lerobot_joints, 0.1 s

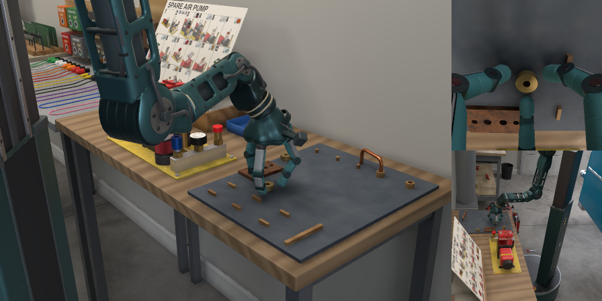R joints -60 1 96 -31 -72 -126, 303 278 20, 0 0 -100, -99 -16 0, 41, tips 0 -29 152, 25 15 152, -25 14 152. Torso joints 787. Base. Camera 253 -648 468, -3 93 -38, 100 2 -3
{"j1.pos": -59.9, "j2.pos": 1.4, "j3.pos": 95.8, "j4.pos": -31.3, "j5.pos": -72.3, "j6.pos": -126.0, "grip.pos": 28, "thumb_x.pos": 0.0, "thumb_y.pos": -29.4, "thumb_z.pos": 152.5, "index_x.pos": 25.2, "index_y.pos": 14.5, "index_z.pos": 152.3, "middle_x.pos": -24.6, "middle_y.pos": 14.2, "middle_z.pos": 152.2, "t1.pos": 787.0, "forward.pos": 0.0, "left.pos": 0.0, "turn_left.pos": 0.0}

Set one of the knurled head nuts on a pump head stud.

{"j1.pos": -59.9, "j2.pos": 1.4, "j3.pos": 95.1, "j4.pos": -31.5, "j5.pos": -71.5, "j6.pos": -125.5, "grip.pos": 28, "thumb_x.pos": 0.0, "thumb_y.pos": -29.3, "thumb_z.pos": 152.5, "index_x.pos": 25.6, "index_y.pos": 14.5, "index_z.pos": 152.4, "middle_x.pos": -24.8, "middle_y.pos": 14.6, "middle_z.pos": 152.3, "t1.pos": 787.0, "forward.pos": 0.0, "left.pos": 0.0, "turn_left.pos": 0.0}
